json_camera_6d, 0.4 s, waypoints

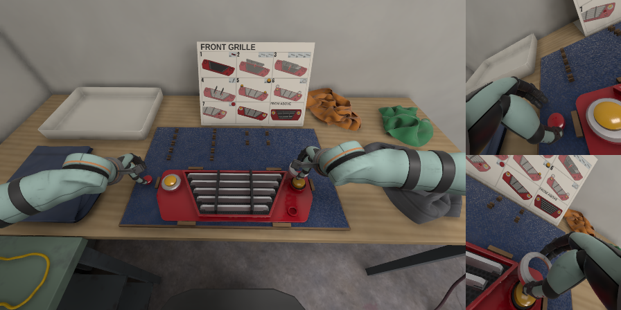R 198 39 559, -19 56 81, 29 -75 59, 50, tips 13 9 105, 17 73 105, 3 72 105. L -270 57 571, 24 53 81, 38 72 -59, 44, tips 13 -11 104, 17 -67 105, 3 -68 105. Base. Head 0 41. Camera 540, 0 -63 -78
{"right": {"position": [0.198, 0.039, 0.559], "rotation": [-0.939, -0.342, 0.023, 0.289, -0.752, 0.592], "gripper": 0.050, "thumb": [0.013, 0.009, 0.105], "index": [0.017, 0.073, 0.105], "middle": [0.003, 0.072, 0.105]}, "left": {"position": [-0.270, 0.057, 0.571], "rotation": [0.894, -0.446, 0.029, 0.377, 0.718, -0.585], "gripper": 0.044, "thumb": [0.013, -0.011, 0.104], "index": [0.017, -0.067, 0.105], "middle": [0.003, -0.068, 0.105]}, "base": [0.000, 0.000, 0.000], "head": [-0.001, 0.722]}

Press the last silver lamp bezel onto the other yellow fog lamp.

{"right": {"position": [0.202, 0.063, 0.554], "rotation": [-0.959, -0.284, -0.025, 0.209, -0.762, 0.613], "gripper": 0.036, "thumb": [0.017, 0.050, 0.092], "index": [0.017, 0.045, 0.101], "middle": [0.004, 0.056, 0.102]}, "left": {"position": [-0.270, 0.057, 0.571], "rotation": [0.894, -0.446, 0.030, 0.378, 0.717, -0.585], "gripper": 0.044, "thumb": [0.013, -0.010, 0.104], "index": [0.017, -0.068, 0.105], "middle": [0.003, -0.068, 0.105]}, "base": [0.000, 0.000, 0.000], "head": [-0.002, 0.722]}
